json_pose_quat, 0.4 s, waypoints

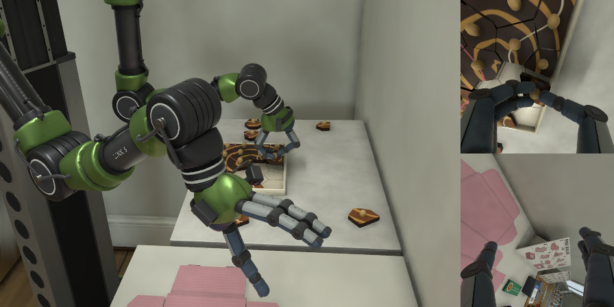R 775 -233 267, 85 -1 -53, 53 1 85, 126, tips 0 -75 146, 12 74 147, -12 74 147. L 416 363 41, -3 -2 -100, 82 58 -4, 5, tips 0 11 128, 12 -12 130, -12 -11 130. Base. Camera 1006 -660 687, -52 71 -47, 82 57 -4
{"right": {"position": [0.775, -0.233, 0.267], "rotation": [0.346, 0.619, 0.619, 0.338], "gripper": 0.126, "thumb": [0.000, -0.075, 0.146], "index": [0.012, 0.074, 0.147], "middle": [-0.012, 0.074, 0.147]}, "left": {"position": [0.416, 0.363, 0.041], "rotation": [0.008, -0.459, -0.888, 0.017], "gripper": 0.005, "thumb": [0.000, 0.011, 0.128], "index": [0.012, -0.012, 0.130], "middle": [-0.012, -0.011, 0.130]}, "base": [0.000, 0.000, 0.000]}

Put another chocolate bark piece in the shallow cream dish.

{"left": {"position": [0.417, 0.365, 0.020], "rotation": [0.007, -0.456, -0.890, 0.011], "gripper": 0.000, "thumb": [0.000, 0.007, 0.127], "index": [0.012, -0.007, 0.128], "middle": [-0.012, -0.007, 0.128]}}
